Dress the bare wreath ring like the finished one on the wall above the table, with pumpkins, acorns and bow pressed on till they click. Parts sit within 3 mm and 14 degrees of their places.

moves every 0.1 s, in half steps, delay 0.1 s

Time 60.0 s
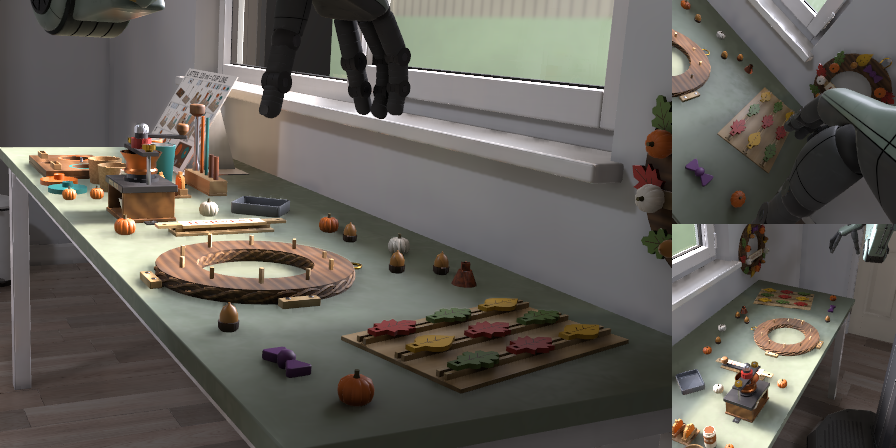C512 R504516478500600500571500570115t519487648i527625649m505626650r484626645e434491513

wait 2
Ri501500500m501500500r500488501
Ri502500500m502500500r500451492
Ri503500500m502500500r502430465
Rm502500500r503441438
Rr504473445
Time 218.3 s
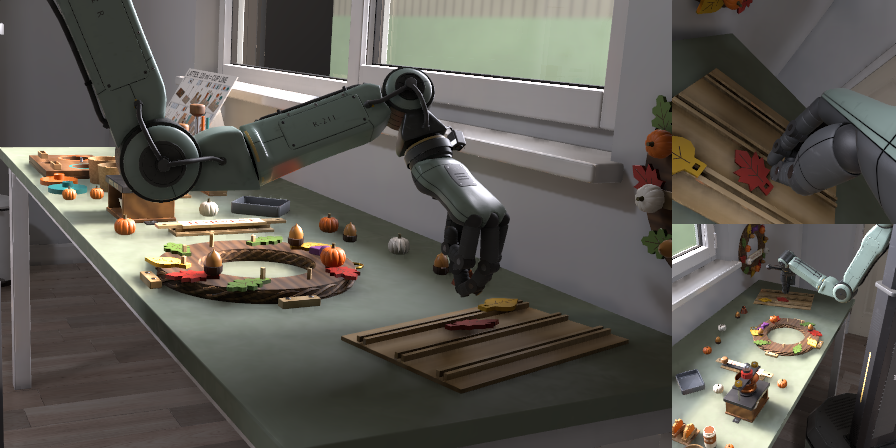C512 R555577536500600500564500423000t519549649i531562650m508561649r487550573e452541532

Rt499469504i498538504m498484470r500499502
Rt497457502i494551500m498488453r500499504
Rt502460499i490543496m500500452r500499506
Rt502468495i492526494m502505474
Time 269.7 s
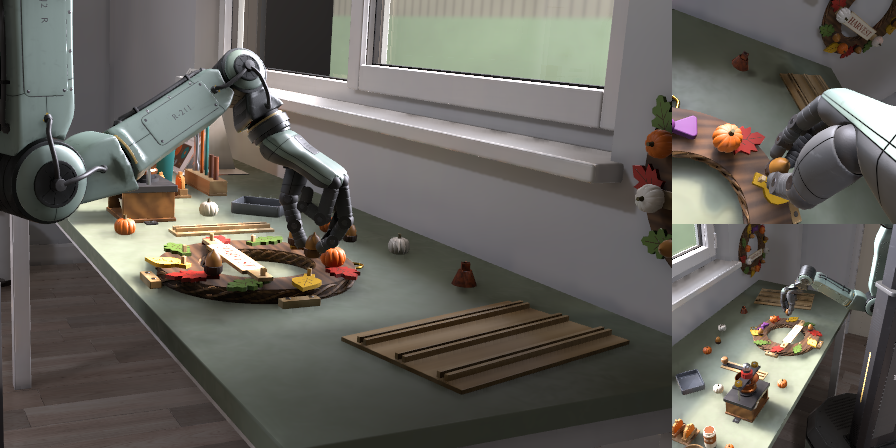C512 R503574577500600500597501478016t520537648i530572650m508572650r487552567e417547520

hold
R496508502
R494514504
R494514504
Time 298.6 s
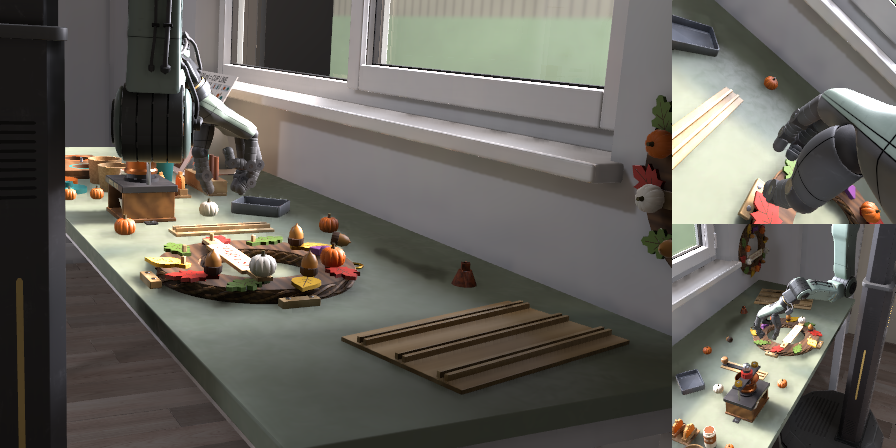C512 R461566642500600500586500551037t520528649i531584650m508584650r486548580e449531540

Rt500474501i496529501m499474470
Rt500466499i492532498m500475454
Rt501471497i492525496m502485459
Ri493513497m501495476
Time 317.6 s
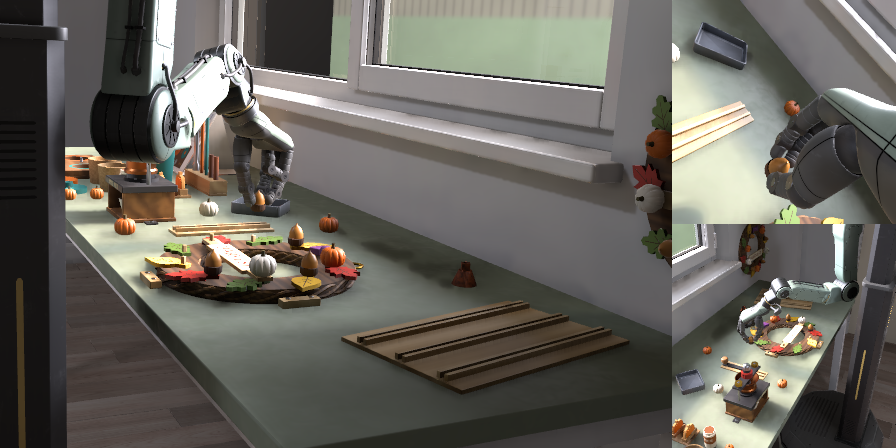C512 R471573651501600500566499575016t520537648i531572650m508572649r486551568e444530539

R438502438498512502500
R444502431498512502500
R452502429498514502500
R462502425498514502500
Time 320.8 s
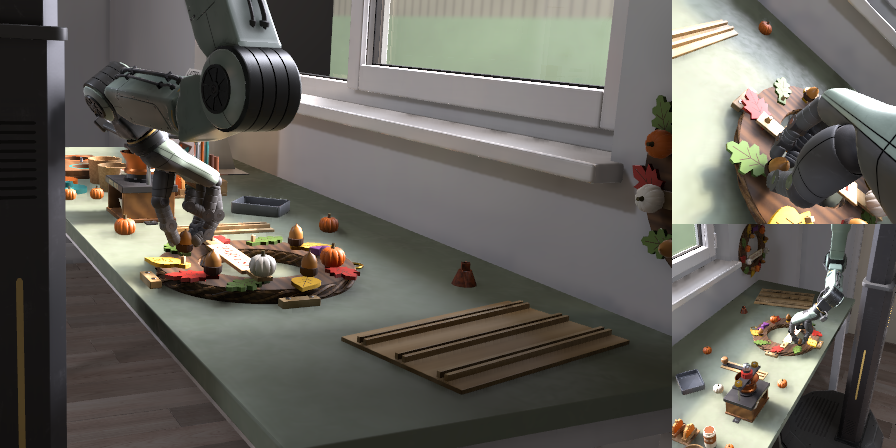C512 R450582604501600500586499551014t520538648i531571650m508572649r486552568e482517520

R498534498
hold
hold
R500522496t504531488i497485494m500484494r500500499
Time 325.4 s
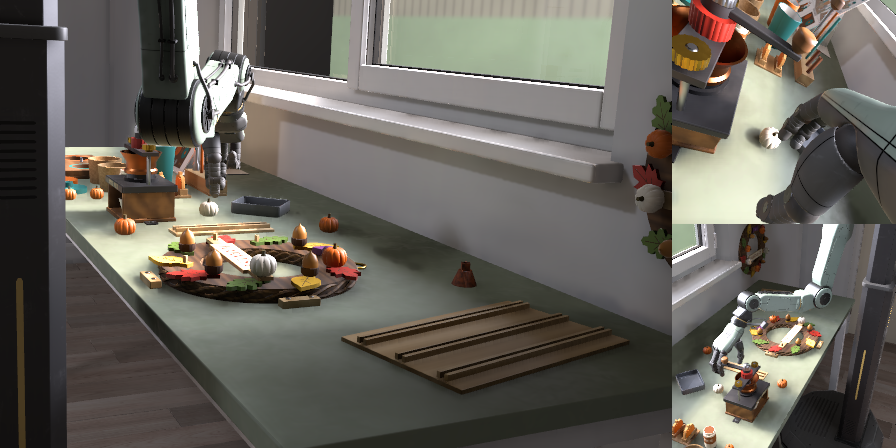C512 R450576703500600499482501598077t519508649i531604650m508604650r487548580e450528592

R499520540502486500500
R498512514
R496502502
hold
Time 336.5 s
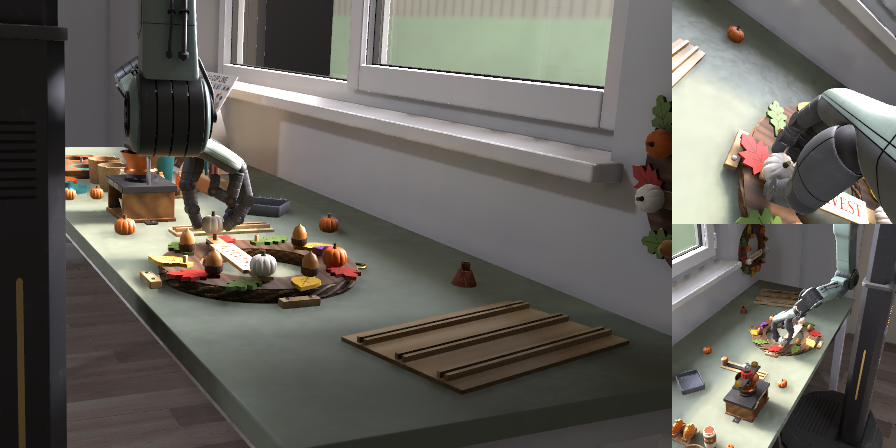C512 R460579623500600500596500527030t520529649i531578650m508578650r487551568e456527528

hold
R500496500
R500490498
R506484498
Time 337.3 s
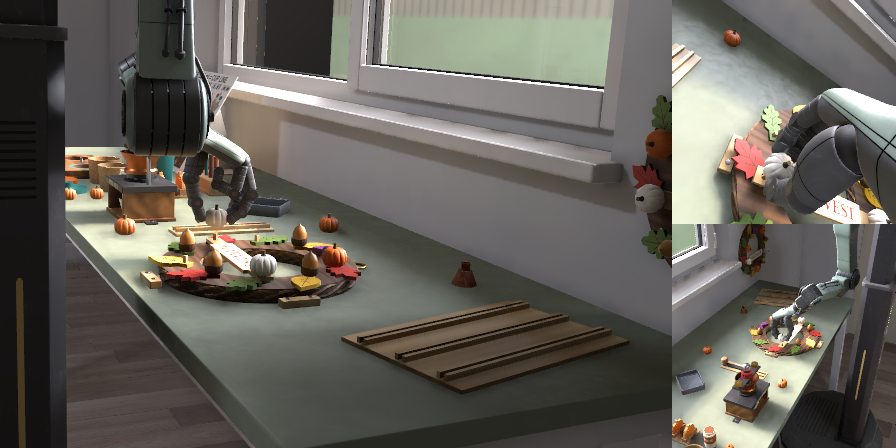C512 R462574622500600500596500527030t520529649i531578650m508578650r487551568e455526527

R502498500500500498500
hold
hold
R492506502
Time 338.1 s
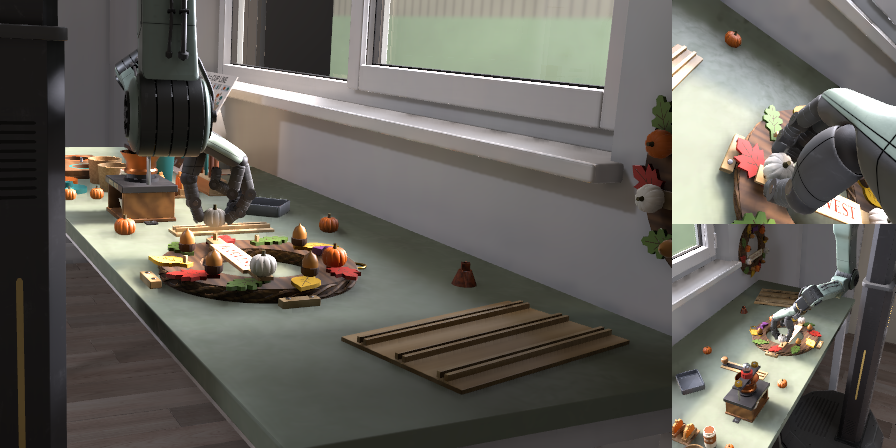C512 R460576623501600500596499527030t520529649i531578650m508578650r487551568e456527528

R500512498
R500510500
R500508502
R500506500
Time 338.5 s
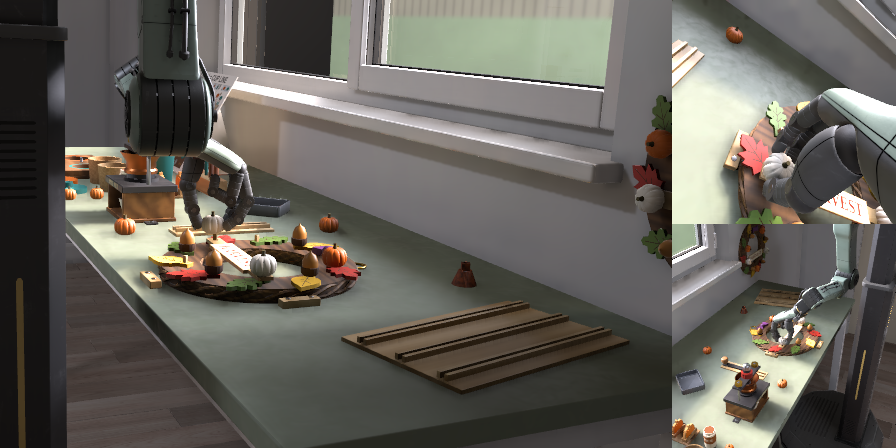C512 R460579623500600501596500527030t521528649i531578650m507577649r487551568e456527528

hold
Rt501520495i499490498m500492497
hold
R500504500
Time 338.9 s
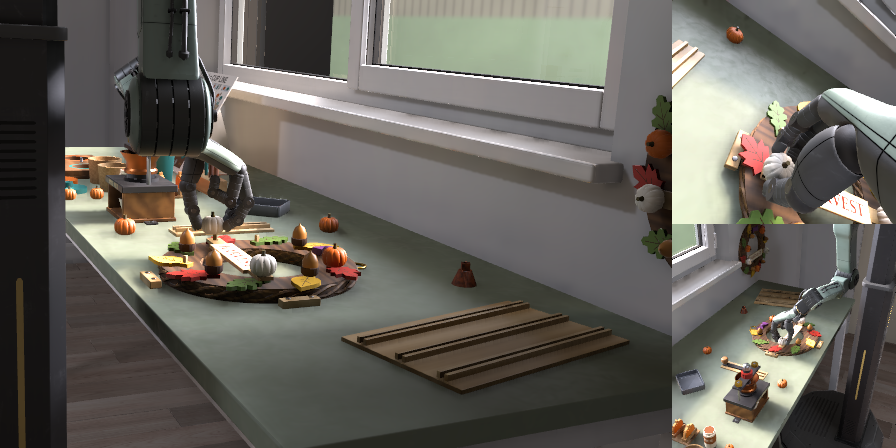C512 R460579623500600501596500527030t520528649i531578650m507577649r487551568e456527528

R500496500
R502490500
R506484500
R510482498
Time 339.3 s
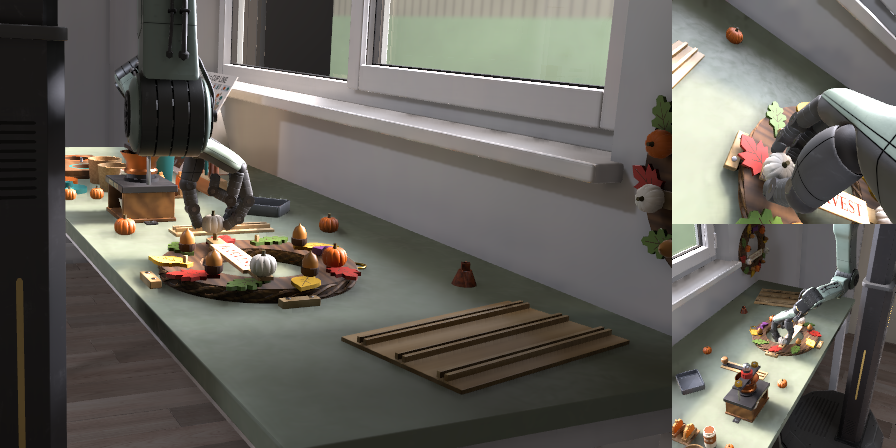C512 R460577623500600501596500527030t520529649i531578651m507578650r487551568e456527528

R512484496
R510484498
R506490500
hold
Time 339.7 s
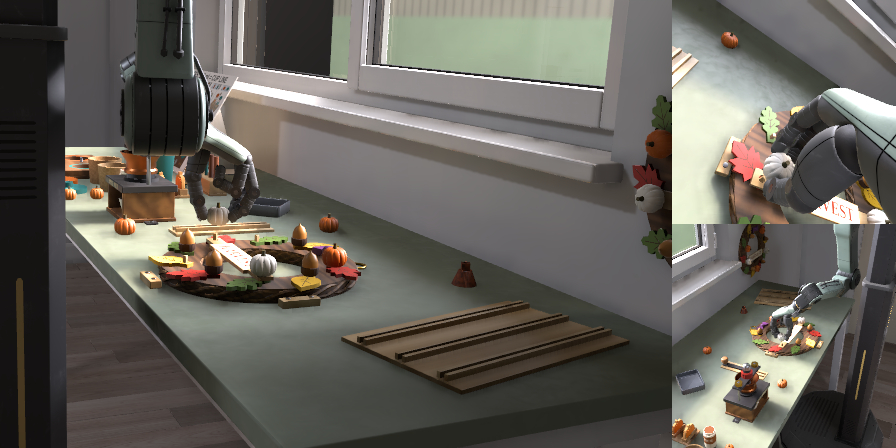C512 R462574622500600501596500527030t520529649i531578651m507578650r487551568e455526527

hold
R492506500498498498500
R484514502
R486516502
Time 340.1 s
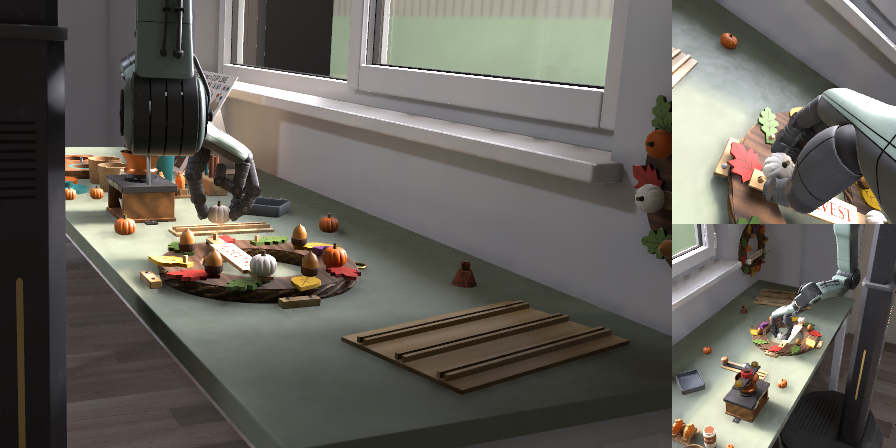C512 R461574622501600500596499527030t520529649i531578651m507578650r487551568e456527528

R494514500
R498512500t500519495
R500512500
R500510500
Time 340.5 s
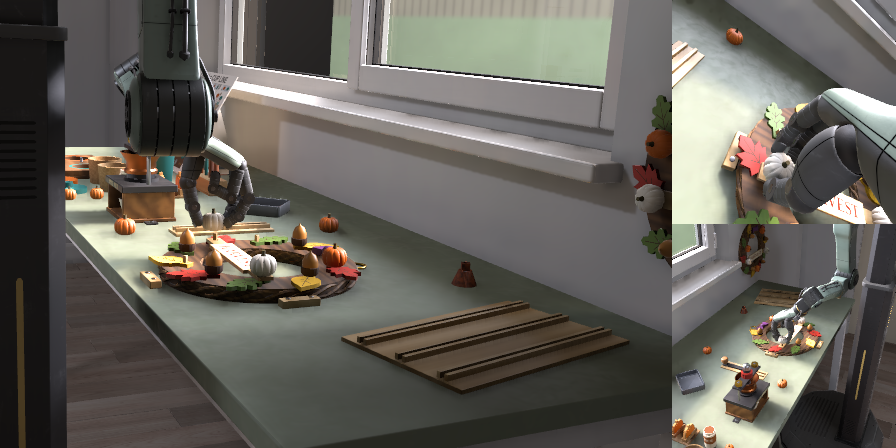C512 R460578622501600500596499527030t520529649i531578651m507578650r487551568e456527528

R500508500
R500506500
hold
hold
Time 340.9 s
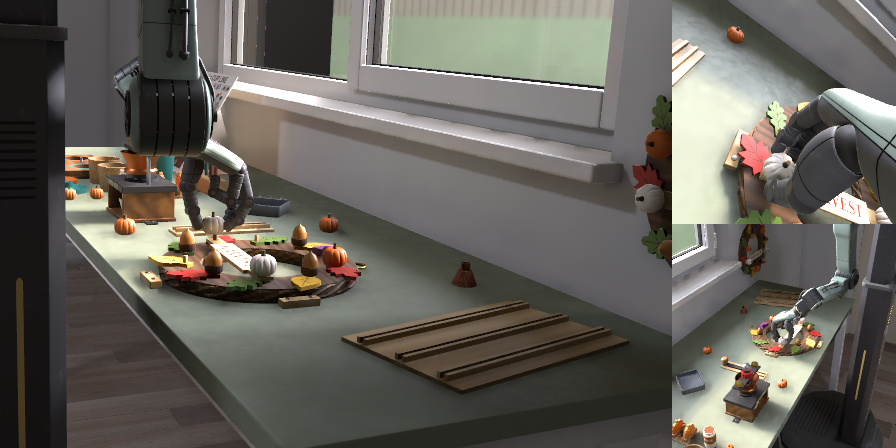C512 R460579623501600500596499527030t519529649i531577651m507578649r487551568e456527528

R500498498
R500490498
R504484500
R510482500
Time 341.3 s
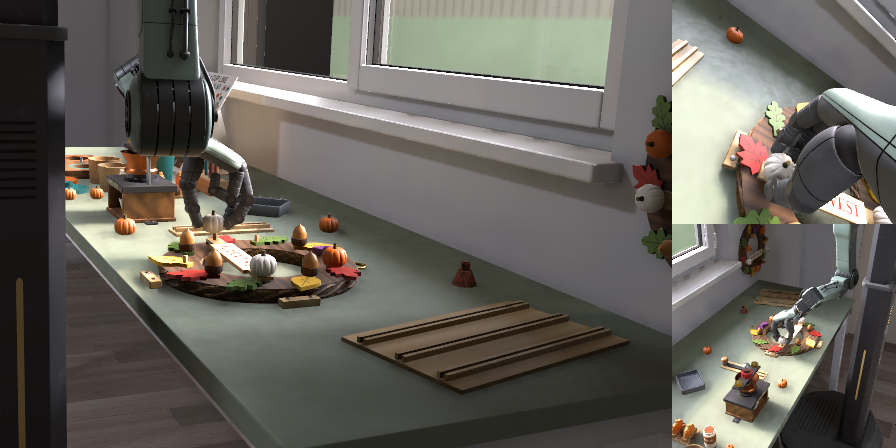C512 R460577622501600500596500528030t519529649i531577651m507578650r487551568e456527528

R512484498
R512484498
hold
R502498500
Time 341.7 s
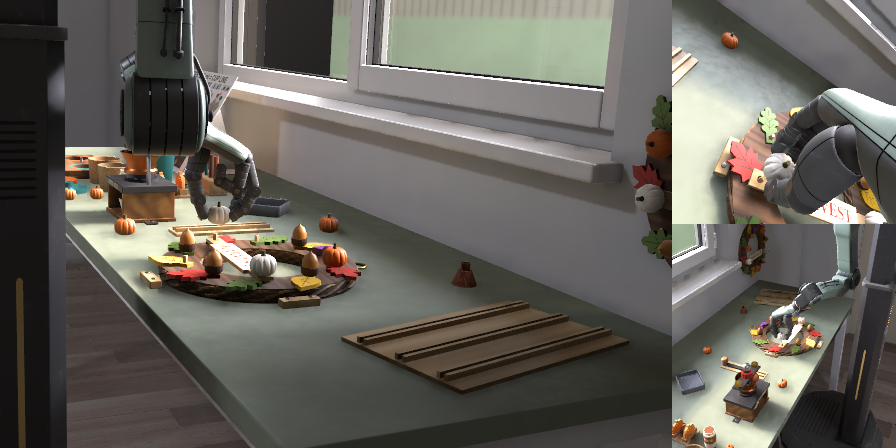C512 R462574622500600500596500528030t519529649i531577651m507578650r487551568e455526527

hold
hold
R494508500
R490514502
R492514502
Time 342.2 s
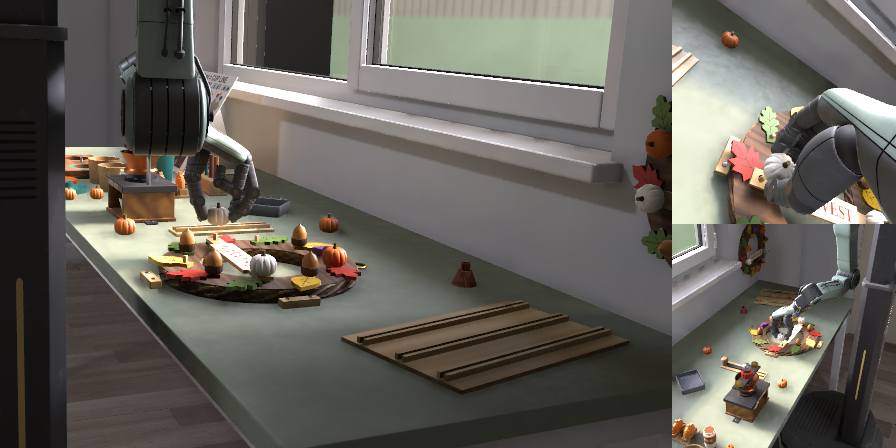C512 R461575622501600500596499527030t519529649i531577651m507578650r487551568e456526527

R496512500
R500512500500500502500
R500512500
R500510500
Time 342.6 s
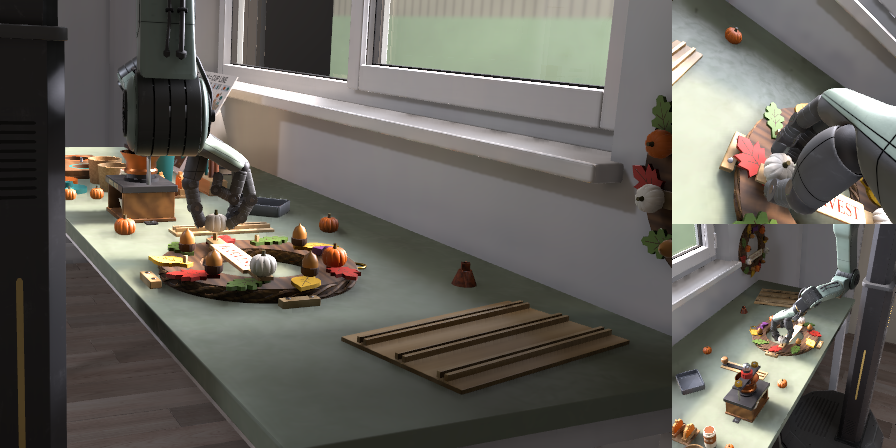C512 R461578622500600500596500527030t519529649i531577651m507578650r487551568e456526527

R500508500
hold
R500502500t502520495i498490496m500492497
hold
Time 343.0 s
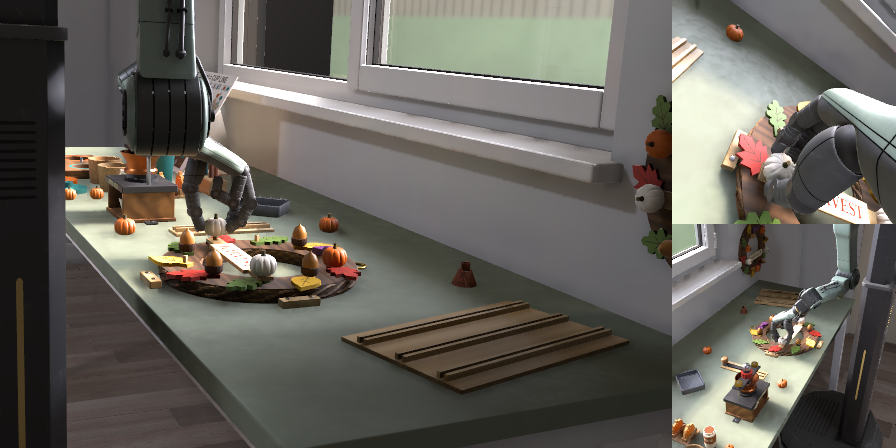C512 R461579622500600500596500527030t519529649i531577651m507578650r487551568e456526527

hold
R500506500t503524494i498487497m500490497
R500512500t504536488i497481494m500484494r500500501
R500514500t505541485i497479493m500482492
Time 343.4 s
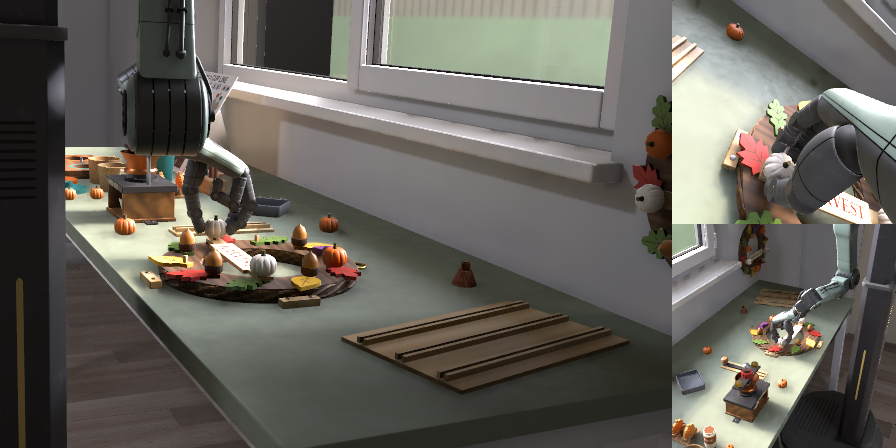C512 R461581622500600500596500527030t519529649i531577650m507578650r487551568e456526527

R500514498t505542485i497478492m500481492r499500500
R500516498r500500499
R502520500t505541484
R500526500
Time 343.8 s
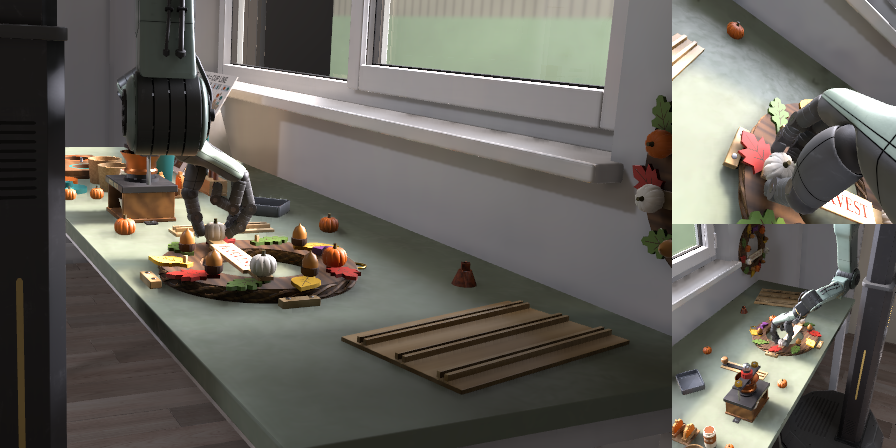C512 R461581622500600501596500527029t519529649i532576650m508577649r486551568e456526527

R500532500
hold
hold
R500520500t504539487i496481494m499483493
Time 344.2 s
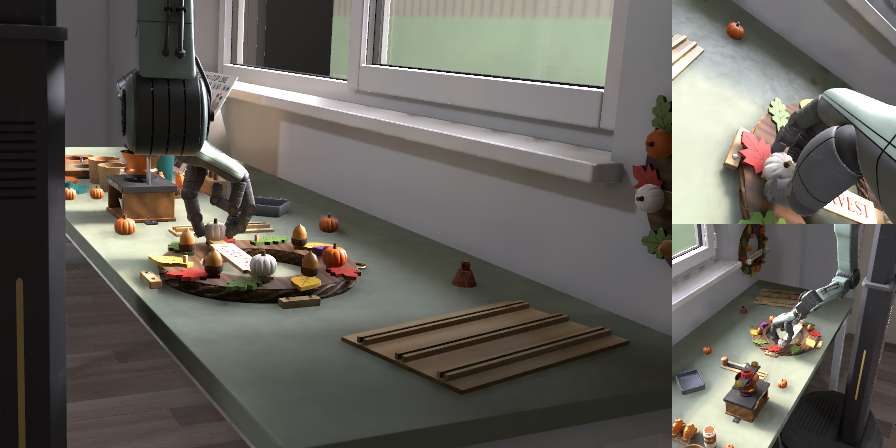C512 R461582622500600501596500527028t519529648i532576650m508577649r486551567e456526527

R500510500t503532491i497484495m499486495r500501499
R500502500t502525494i497488497m500489497
R500496498t502517497i498491498m500493498
R500494498t502513497i499493498m500495498
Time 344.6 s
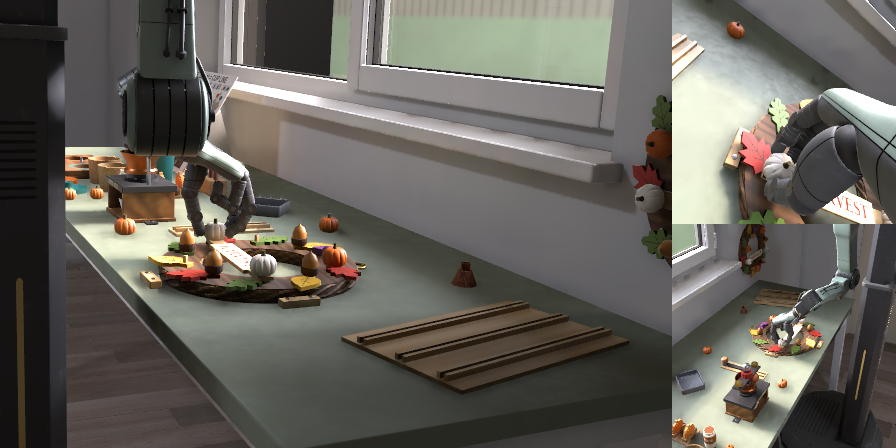C512 R461581622500600500596500527030t519529649i531577650m508578650r486552567e456526527

R500492500t501510498i499494498m500495498
R500492500t501509499i499495499m500496499r500499501
R500494500t500508499m500497499r500499502
Rt500507499i499496499r500498503
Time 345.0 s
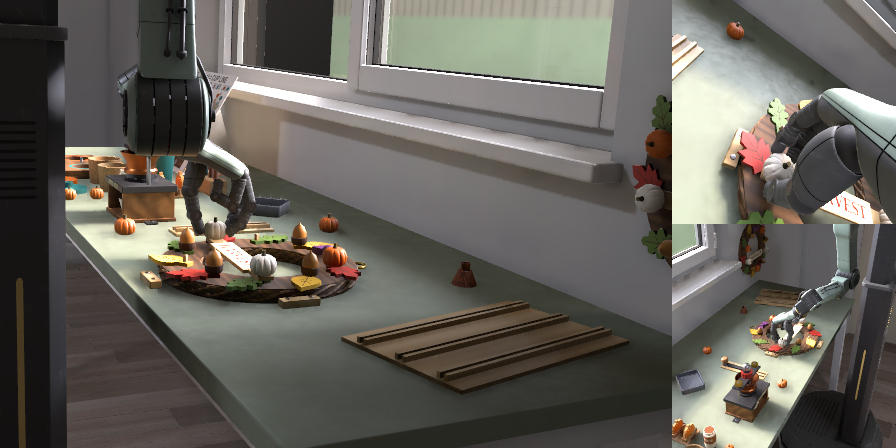C512 R461580622500600500596500527031t519528649i532577651m508578650r486552567e456526527

Rr500499504
Rt500505499i499497499m500498499
R500500500t500502500i500499500m500499500r500501499
R500502500t500499500i500501500m500501500r500501497
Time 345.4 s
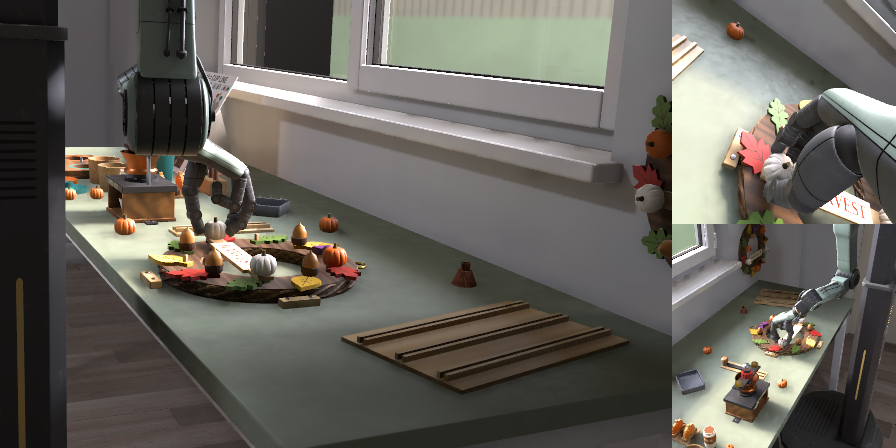C512 R461580622500600500596500527032t519527649i532578651m508579650r486551571e456526527

hold
Rt500499500i500501500m500501500
R500502500t500499500i500501500m500501500
Rt500497500i500503500m500503500
hold
Rt500499500i500503500m500503500r500499502
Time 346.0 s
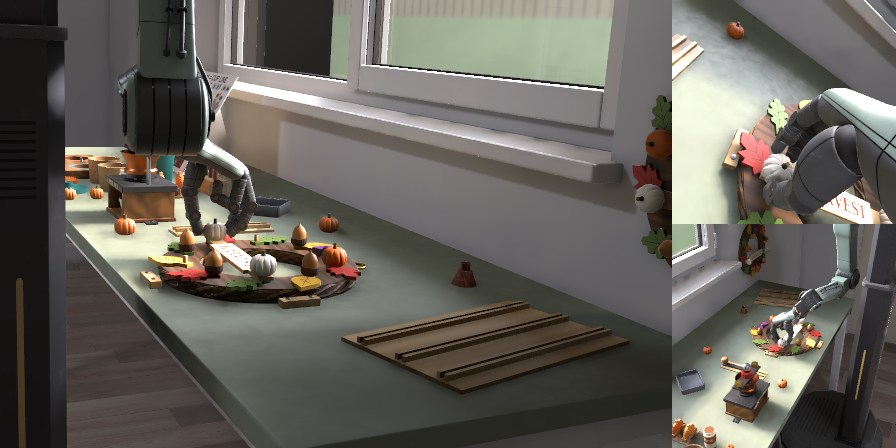C512 R461581622500600500596500527038t519524649i532581651m508582651r486551568e456526527

R500498502t501502500i499503500r500498506
R502482508500498500500t501499499i499505499m500504499r500497508
R503466520500494500500t501496499i499508499m500507499r500498508
R509476558500482500500t500492500i500510500m500510500
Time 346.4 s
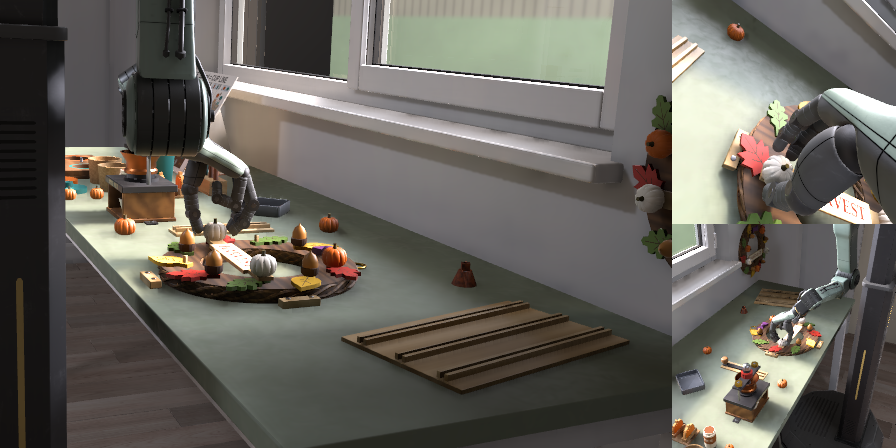C512 R461578624500600500596500529042t519524649i531585650m508585650r487549575e455527528

R518492594500470500500t500490500i500511500m500511500r500500503
R527500611500466500500t500489500i500510500m500511500
R535500615500462498500t500489500i500510500m500510500r500500501
R545500613502460498500t500494500
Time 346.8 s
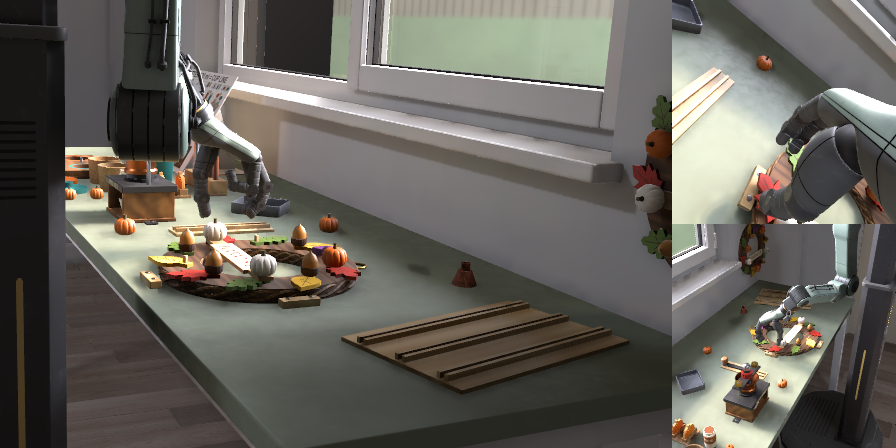C512 R465576644499600499587501549068t519512649i531599650m508599650r487548579e447531543

R553500609502460500500
R563500602502460500500
R572500596502458500500
R582500584504458500500
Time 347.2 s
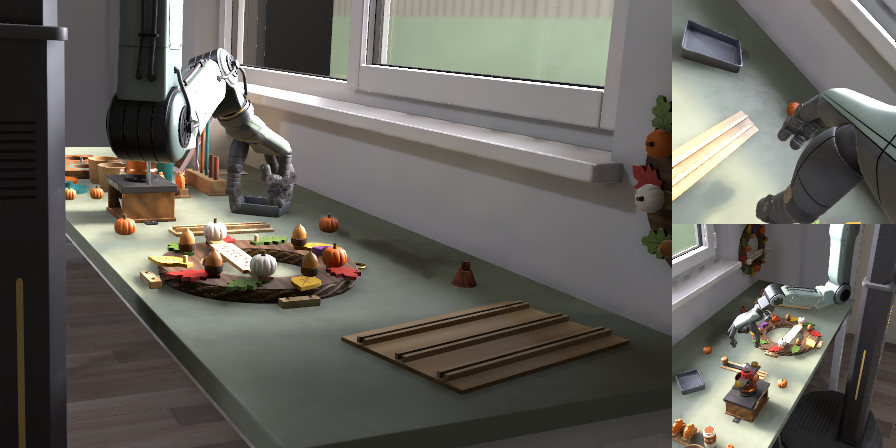C512 R478576668499600498567502574077t519508649i531604650m508604650r487548579e446533563

R588500570504458500500
R593500552502460498500
R597498538502460498500
R587506526502466500500
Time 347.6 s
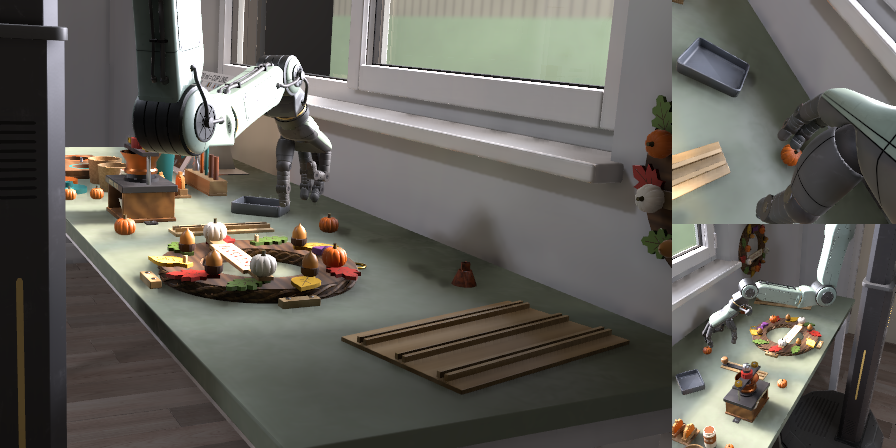C512 R498576682500600499540501592077t519508649i531604650m508604650r487548579e455531579

R566520512502476500500
R540522503502486500500
R516510500502494500500
hold
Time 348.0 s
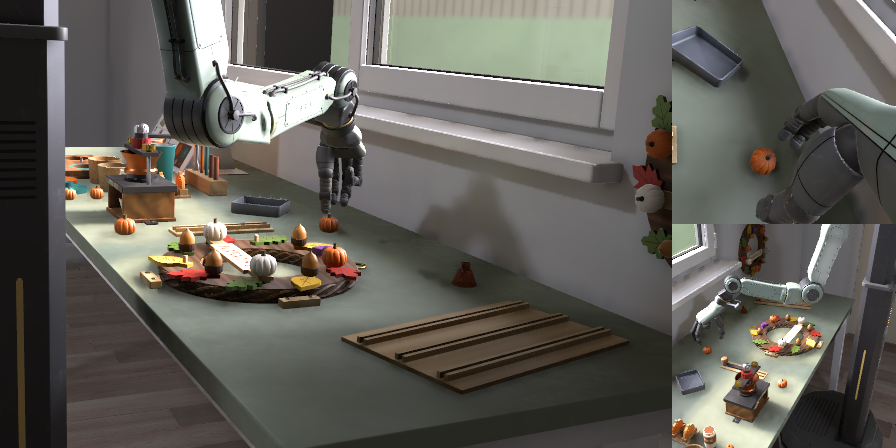C512 R511579685499600499524501597077t519508649i531604650m508604650r487548579e461530583

hold
R500500500
R498506508t500505500i500497500m500496500
R493514524t500506500i500496500m500495500
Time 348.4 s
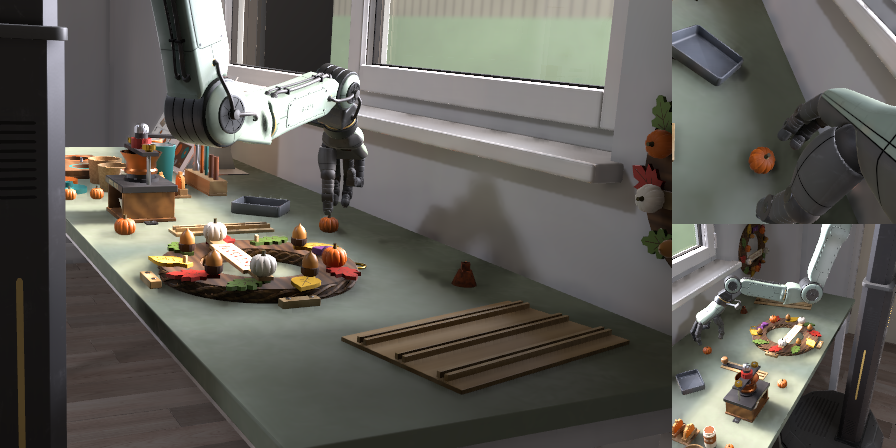C512 R511579685500600500524500597077t519508649i531604650m508604650r487548579e461529584

R489520530t500506500i500496500m500495500
R491524522t500504500i500496500m501495500
R496526512t500504500i500495500m501495500
R498524504t500504500i500495500m500495500
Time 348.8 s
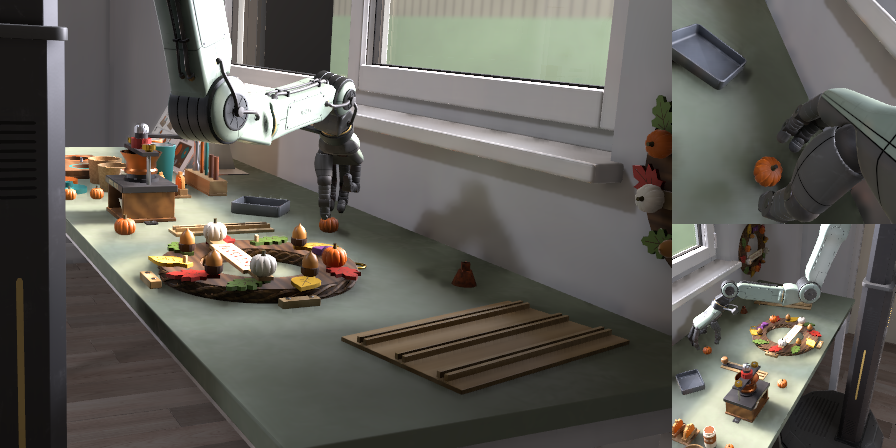C512 R509584690500600499524501597064t520515649i531598650m508597650r487548579e461529587

R500522500t500504500i500495500m500494500
R500522498t500504500i500495500m500495500
R500516500t500504500i500495500m500495500
R500508500t500504500i500494500m500494500
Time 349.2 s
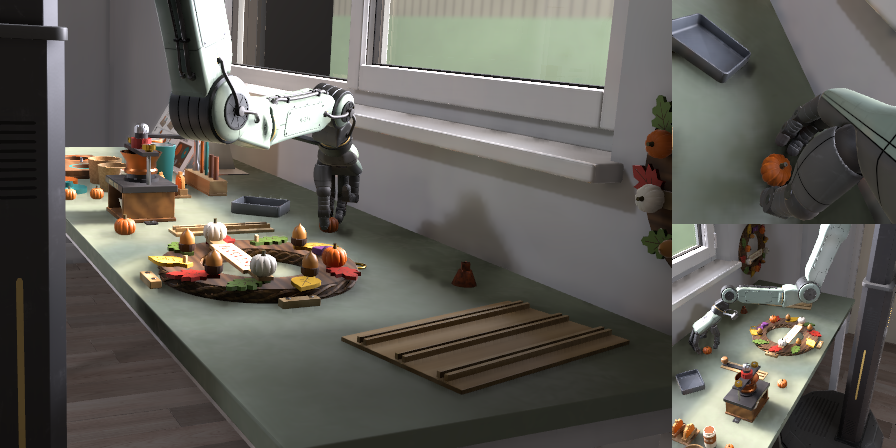C512 R509589690500600499524501597053t520519649i531592650m508590650r487548579e461529587

Rt500504500i500494500m500494500
Rt500504500i500494500m500494500
Rt500504500i500494500m500494500
Rt500504500i500494500m500494500
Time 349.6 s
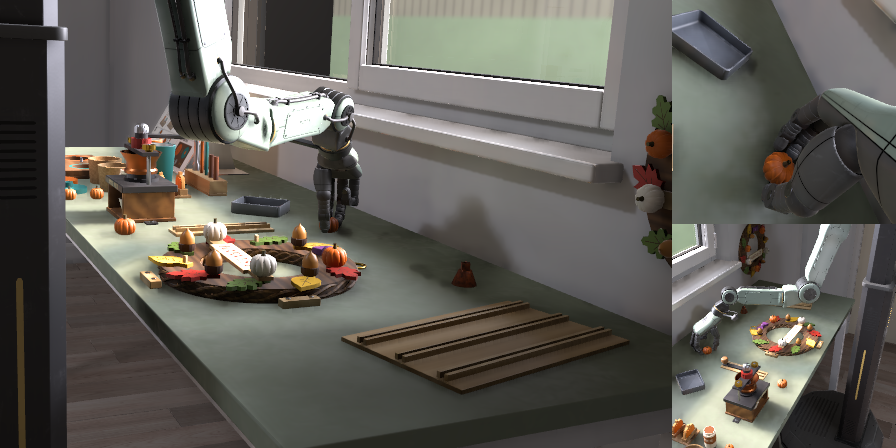C512 R509590690500600500524500597041t520524649i531584650m508583650r487548579e461529587

Rt500505500i500494500m500494500
Rt499500500i500494500m500499500
Ri500494500
Rt500506499i500498499m500496499
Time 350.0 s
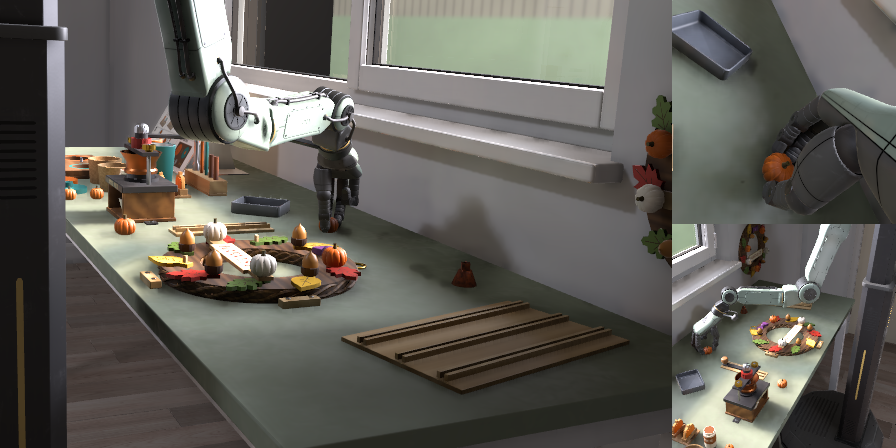C512 R509590690500600500524500597035t519525649i531578651m508579651r487548579e461529587

Rt502514497i499496498m500493497r500501497
R500486500500500498500t502512498i499498499m500495498r500500496
R498462498t502512498i499496499m499494498
R490442482500492500500t501513498i499494499r500500497
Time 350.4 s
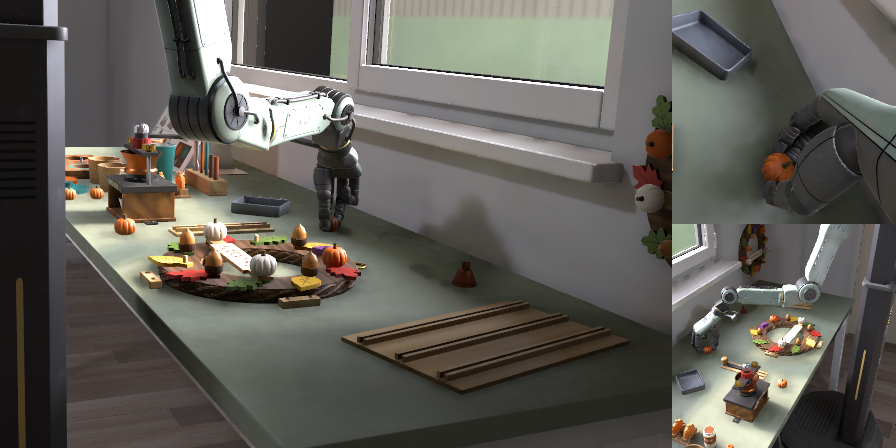C512 R509587690501600500524500597032t520527649i531578650m509578650r487549576e461529586

R475432453500476500500t501514497i499493498m500493497r500500497
R460444427500462500500t501516497m500492497r500500497
R450470409498454502500t501517496i499492497m500491496r500501497
R444492401498450502500t501519496i499491498m499490497r500501497
